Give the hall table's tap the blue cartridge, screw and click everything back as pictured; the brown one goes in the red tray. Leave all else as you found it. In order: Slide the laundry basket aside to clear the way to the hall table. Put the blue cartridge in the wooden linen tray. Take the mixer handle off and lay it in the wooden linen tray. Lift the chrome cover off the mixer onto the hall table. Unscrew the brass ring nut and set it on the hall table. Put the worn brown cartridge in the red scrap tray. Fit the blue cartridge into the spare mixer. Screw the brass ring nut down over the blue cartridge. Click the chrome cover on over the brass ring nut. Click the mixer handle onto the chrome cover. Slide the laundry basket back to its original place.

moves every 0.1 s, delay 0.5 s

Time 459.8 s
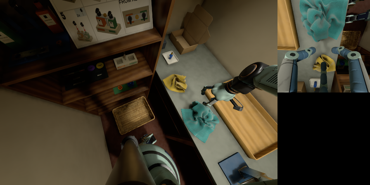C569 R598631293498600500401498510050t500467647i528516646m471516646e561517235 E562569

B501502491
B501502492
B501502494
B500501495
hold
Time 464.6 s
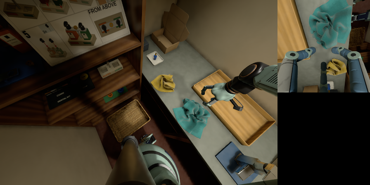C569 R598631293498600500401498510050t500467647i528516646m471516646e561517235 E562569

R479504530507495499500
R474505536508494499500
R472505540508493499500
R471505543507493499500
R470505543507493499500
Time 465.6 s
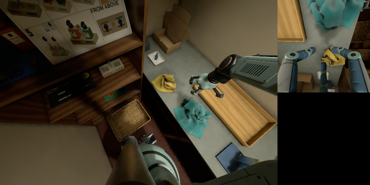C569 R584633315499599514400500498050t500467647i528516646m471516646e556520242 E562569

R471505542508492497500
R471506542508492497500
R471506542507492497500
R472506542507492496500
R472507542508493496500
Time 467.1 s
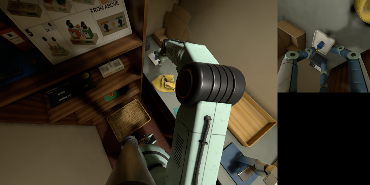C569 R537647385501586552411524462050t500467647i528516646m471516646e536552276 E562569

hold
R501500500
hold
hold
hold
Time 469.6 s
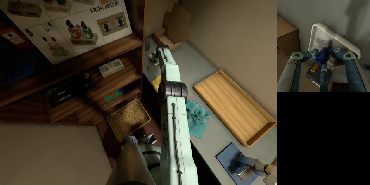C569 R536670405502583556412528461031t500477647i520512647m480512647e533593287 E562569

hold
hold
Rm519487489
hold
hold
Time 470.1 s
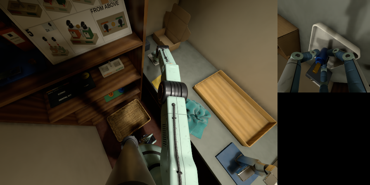C569 R536670405502583556412528461025t500479646i516509645m481512646e533593287 E562569

R500498498
R500494496
R499488493t500515493i485492492m519487489
R499483489
R499479486
R499479486
R499487491500500500500
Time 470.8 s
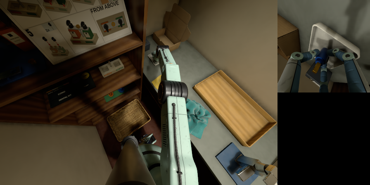C569 R536669405502583556412528461025t500478646i516509645m481511646e533592287 E562569

R500496497i485493492m519486488
hold
hold
hold
hold
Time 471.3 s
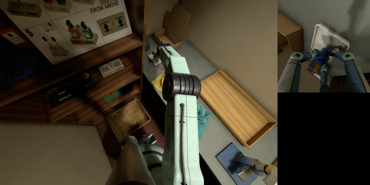C569 R536660399502583556412528462025t500478646i516509645m481511646e534573284 E562569

R502489492m518485489
R505478482499501500500
R515472473498503501500
R525474468496505501500
R534479467496506501500
R540486468496507502500
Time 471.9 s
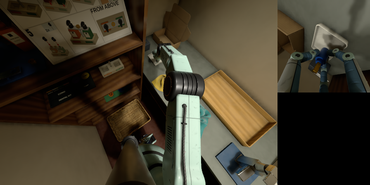C569 R536659398502583556412528462025t500478646i516509645m481511646e534572284 E562569

R545492469496508502500
R546495471496509502500
R546498471496509502500
R547499471496510502500i486493493
R546499470496510502500
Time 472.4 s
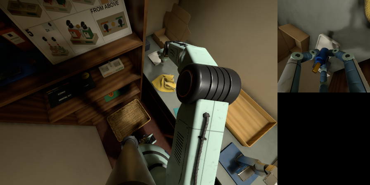C569 R546647384505585553409526466025t500478646i516509645m481511646e539551276 E562569

R546499470496511502500
R544500469497511502500
R545500469497511502500
R545500468497511502500
R543500469497511502500
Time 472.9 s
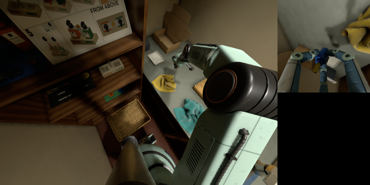C569 R571645368509588546404520480025t500478646i516509645m481511646e551543268 E562569

R543501468497511502500
R543501467498511501500t499516493i487493494m519485488
R542501466498511501500
R541501465497511501500
R541502464497511500500
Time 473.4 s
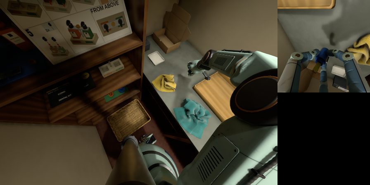C569 R596645351514591539401515500025t500478646i516509645m481511646e561539260 E562569

R540502463498510500500
R539502461498510500500
R537502461497509499500
R536503460497508499500
R534505459497507499500
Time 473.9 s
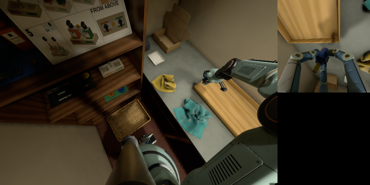C569 R620645333518593531403512519025t500478646i516509645m481511646e571537253 E562569

R532511459498506499500t499516492i488493494
R531518461498504499500
R526528468
R520536475
R512536484
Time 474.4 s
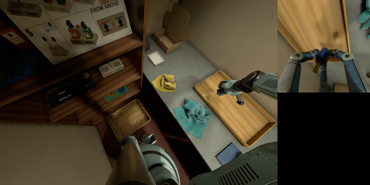C569 R641647312523594524408514536025t500478646i516509645m481511646e579536245 E562569

R506529493
R502522497t499515493i489494495
R500514499t499512495i492495496m515488491
R500506500t500504499i497498499m505496498
Rt500499500i501500500m499500500
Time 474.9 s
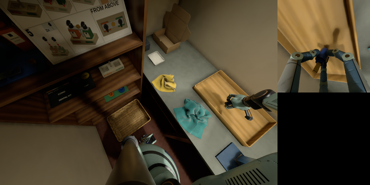C569 R656659293525595520410516541025t500479646i516509645m481511646e590543240 E562569

Rt500497500i503502500m497501500
Rt500495500i504503500m496502500
R500501500t500488500i512507501m491506500
Rt500491500m492505500
Rt500495500m495503500
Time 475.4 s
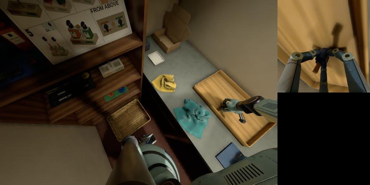C569 R658669291526595520410516541026t500478646i516509645m480511646e593549241 E562569

hold
hold
hold
hold
hold
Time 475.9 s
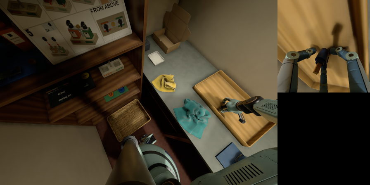C569 R658670291526595520410516541047t500467646i526515646m472516647e593549241 E562569

hold
E494499
E475496
E446491
E413486
E384481
E362478
E348476
E344475
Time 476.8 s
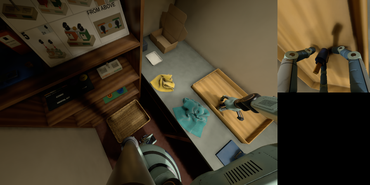C568 R655670299525595521408516536051t500466646i529517647m471517647e593549246 E559568

E351476
E366479
E391483
E423488
hold
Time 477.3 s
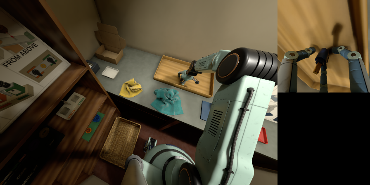C562 R582671381506595532406516471051t500466646i529517647m471517647e567550301 E520562

hold
hold
hold
hold
hold
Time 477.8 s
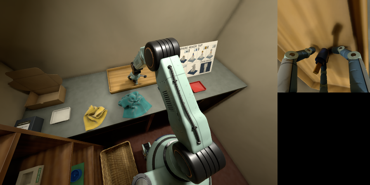C556 R481673401486595529441516421051t500466646i529517647m471517647e515552327 E484556

hold
R503486496t500499500i501501500m499501500
R506472491
R511459488
R516454487500501500500t500494500i505503500m495503500
R520451487499502500500t500491500i508504500m492504500
R523451487497504500500
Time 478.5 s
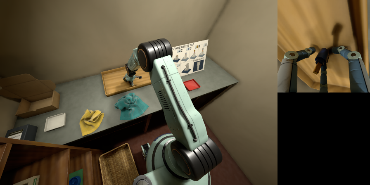C556 R474672400485595529444516419052t500466646i529517647m471517647e512552328 E482556

R527453488495506500500
R530455489493508500500
R534459489493511500500
R539463488493513500500
R544470487493513500500
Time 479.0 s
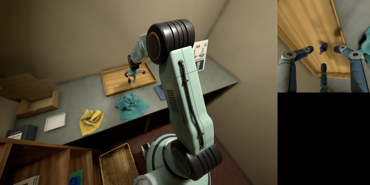C556 R483649393485595529442515420066t500459646i535520647m465520647e519535317 E482556

R548475486493514500500
R550482486494515500500
R552488485494515499500
R554493485493515499500
R554495485493515499500
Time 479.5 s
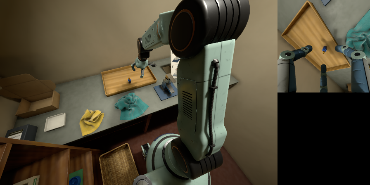C556 R501627387489597521428507431071t500456646i537522647m462521647e530521305 E482556

R554496486494514499500
R554496485494513498500
R553496485494512497500
R549496487495511497500
R541497489496509498500
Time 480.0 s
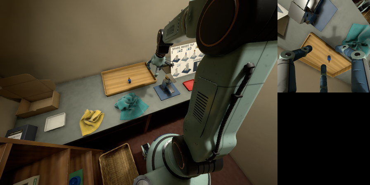C556 R529619379494599512412500453071t500456646i537522647m462521647e540514297 E482556

R533498492496507498500
R523499494497504498500
R514499496
hold
R501500499
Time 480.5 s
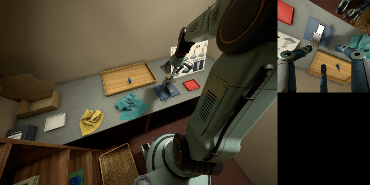C556 R557617371498600503403499474071t500456646i537522647m462521647e547513294 E482556

hold
hold
R497507508
R494514517
R490521525500501500500
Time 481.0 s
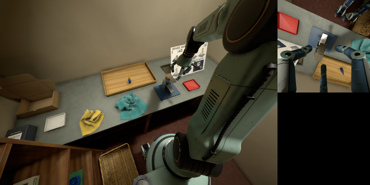C556 R566616368500600500402500479071t500456646i537522647m462521647e550513294 E482556

R488524529t500505500i496498500m505498500
R488527528
R491527523t500505500i496498500
R494523514t500505500i496497500m504498500
R498520506t500505500i495497500m504497500
R500515501t500505500m504497500
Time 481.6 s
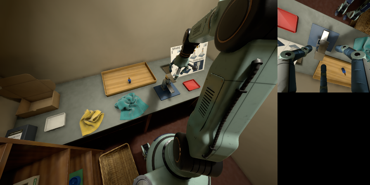C556 R563621375500600500402500479071t500456646i537522647m462521647e551516300 E482556

R500511500t500505500i495498500m504497500
R500505499t500505500i495498500m504498500
Rt500505500i495497500m500501500
Rt500501500i499499500m501500500
R500500500t500512496i485491494m517491494
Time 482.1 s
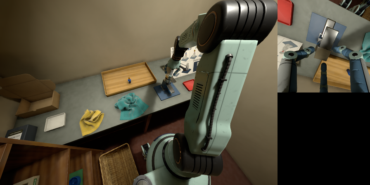C556 R559635385500600500402500480056t500464646i532518647m469518647e550525313 E482556

Rt500523490i472482484m532482484
Rt500532483i463477474m540478474
Rt500531484m538479475
R500498499i464478475
R500495499
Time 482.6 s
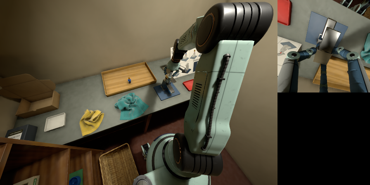C556 R559638385500600500402500480048t500469647i527516647m470517647e550526314 E482556

R500491499
R500486499
R500484499
R500487500
R500492501
R500497500
hold
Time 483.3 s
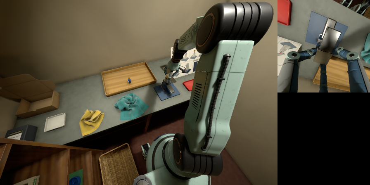C556 R559637384500600500402500480043t500472646i525515646m473515646e550525313 E482556

hold
R491492506
R481486514
R469487523
R461492528
R456495531
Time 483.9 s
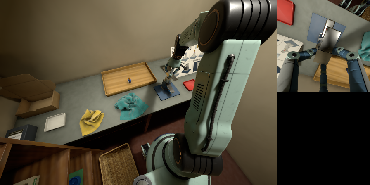C556 R559631385500600500402500480043t500472646i525515646m473515646e550523311 E482556

R456498532
R456502532
R456507532
R459516529
R463525527
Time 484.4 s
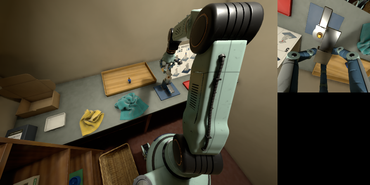C556 R547626393500600500402500480043t500472646i525515646m473515646e545527315 E482556

R469534523
R475542518
R482548513
R487552509
R492552506
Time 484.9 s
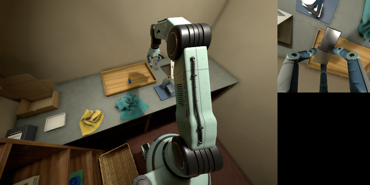C556 R523629410500600499402500480043t500472646i525515646m473515646e535542328 E482556

R496550504
R498541502
R499531500t500523490i471482484m530484484
R500521500t500508497i489493496m511494496
R500513500t500499500i501500500m499500500
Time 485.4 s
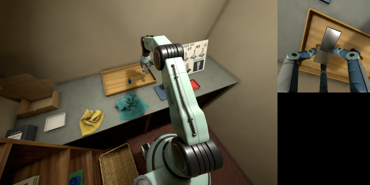C556 R510652419500600499402500480043t500472646i525515646m473515646e528563339 E482556

R500507500t500497500i502501500m497501500
Rt500496500i503502500m496502500
Rt500491500i508505500m493505500
Rt500491500i508504500
Rt500494500i505502500m497503500
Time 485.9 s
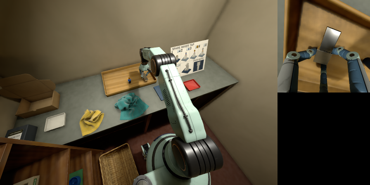C556 R508673420500600500402500480044t500471646i526515646m473515646e527576343 E482556

R501494500500501500500t500496500i503501500m497502500
R501481500t500498501i502501500
R501467499500506500500
R502455498500517500500
R504448497500528500500
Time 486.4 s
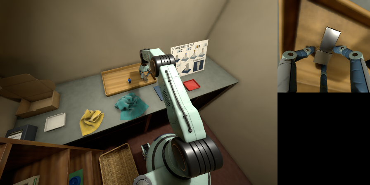C556 R508675420500600500402500480062t500461646i534520647m466519646e527577343 E482556

R508447495500535500500
R513449491500540500500
R519450487500545501500
R525456482499547501500
R532465477499549500500
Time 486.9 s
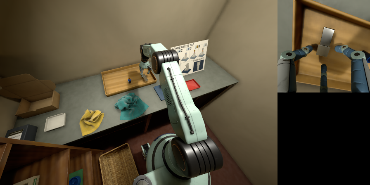C556 R509661420500600500400500492069t500458647i537521647m463521646e527568340 E482556

R539475474499551500500
R542485471499551500500
R544494470500550500500
R545499469500550500500
R545502468499547500500
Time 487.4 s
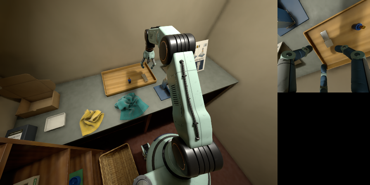C556 R518634414499600501424499564069t500458647i537521647m463521646e533547332 E482556

R544505469499543500500
R538509474500539500500
R528514481500533500500
R517514488499525499500
R507508495499513499500
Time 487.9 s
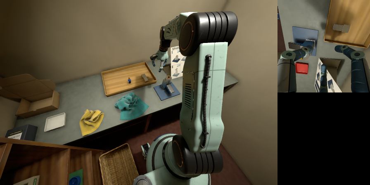C556 R541627398500600501508499600069t500458647i537521647m463521646e543530318 E482556

R501502499
R500500500500500500500
hold
R500504500
R500515500
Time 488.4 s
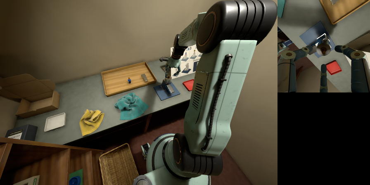C556 R558632386500600500569500572069t500458647i537521647m463521646e550525313 E482556

R500524500t500506500i496498500m504498500
R500525501
R500522500t500506500i496498500m504498500
R500516500t500506500i496497500m504498500
R500510500t500506500i496497500m504498500
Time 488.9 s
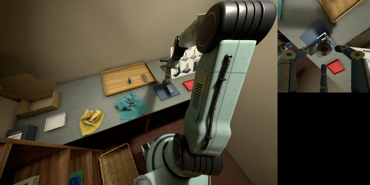C556 R559634386500600500571500570069t500458647i537521647m463521646e550525313 E482556

Rt500506500i496497500m504498500
Rt500506500i496498500m504498500
R500500500t500500499i499500500m501499500
Rt500511496i487493496m512493496
Rt500523490i473484487m527484488
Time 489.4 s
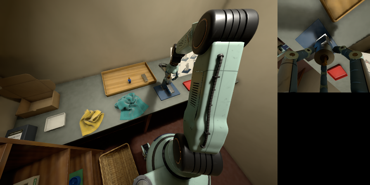C556 R559646386500600500571500570056t500466647i532518647m468519646e551529318 E482556

Rt500533483i462478475m538478476
R500499500
R500497500i463478476
R500494500m536478477
R500489500t500531484
R500486500
R500487500
R500489500
R500494500
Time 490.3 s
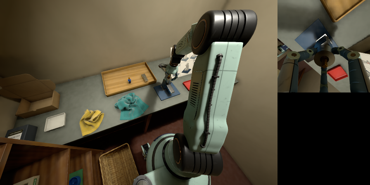C556 R559646385500600500571500570047t500471646i528516646m472517646e551530318 E482556

hold
hold
R500486500
R498473499
R487468495
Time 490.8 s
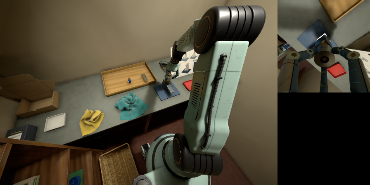C556 R559640386500600500571500570047t500471646i528516646m472517646e550527316 E482556

R474469490
R461478486
R453490483
R450498482
R451505482
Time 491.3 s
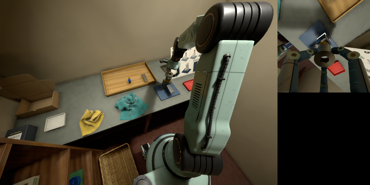C556 R558634385500600500571500570047t500471646i528516646m472517646e550525313 E482556

R456517484
R461528486
R468539489
R476546491t500531485m536476477
R484550494
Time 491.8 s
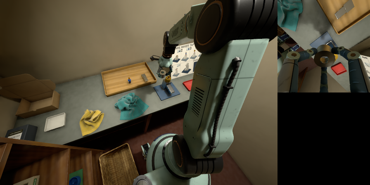C556 R538625377501600500571500570047t500471646i528516646m472517646e542518303 E482556

R490551496
R493552498
R496548499
R498540499
R500530499t500524490i471482485m529482485
